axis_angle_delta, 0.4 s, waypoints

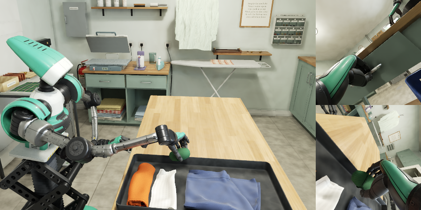R 719 -147 243, 44 17 -88, 1 98 19, 48, tips 15 9 125, 21 72 126, 4 70 126, -13 68 121, -28 90 109. L 420 198 43, 87 1 -49, -49 4 -87, 0, tips 15 -42 123, 21 -53 125, 4 -51 124, -13 -54 121, -28 -53 109. Base. Camera 697 -1182 879, -7 93 -37, 100 8 0

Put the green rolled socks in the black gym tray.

right position: 0.7 -0.2 -3.8; rotation: 0.82 0.57 0.04 1.0; gripper: 3.3; thumb: 0.0 1.0 -0.1; index: 0.0 -0.6 -0.1; middle: 0.0 -0.3 -0.1; ring: 0.0 0.0 0.0; little: 0.0 0.0 0.0
left position: 0.0 0.0 0.0; rotation: -1.00 -0.02 0.03 1.0; gripper: 0.1; thumb: 0.2 -2.8 -1.4; index: 0.0 0.7 -0.2; middle: 0.1 0.5 -0.3; ring: 0.1 0.3 -0.2; little: 0.3 0.6 -0.2
base: 0.0 0.0 0.0
